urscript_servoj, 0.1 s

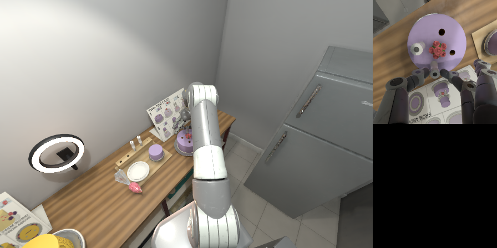R joints 27 58 4 69 -18 63 -121, 685 -279 162, 1 5 -100, 18 98 5, 23, tips 0 -24 176, 30 99 175, 0 22 178, -30 99 175. Torso joints 929. Base. Camera 11 116 962, 62 -35 -70, -50 -87 0
servoj([0.4784, 1.0199, 0.0694, 1.2005, -0.3113, 1.0944, -2.1153])
rq_move(216)
set_thumb([0.000, -0.024, 0.176])
set_index([0.030, 0.099, 0.175])
set_middle([0.000, 0.022, 0.178])
set_ring([-0.030, 0.099, 0.175])
set_torso([0.929])
set_base([0.000, 0.000, 0.0000])

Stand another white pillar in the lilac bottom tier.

servoj([0.4784, 1.0095, 0.0694, 1.2028, -0.3140, 1.1040, -2.1179])
rq_move(195)
set_thumb([0.000, -0.031, 0.176])
set_index([0.030, 0.110, 0.168])
set_middle([0.000, 0.029, 0.178])
set_ring([-0.030, 0.110, 0.168])
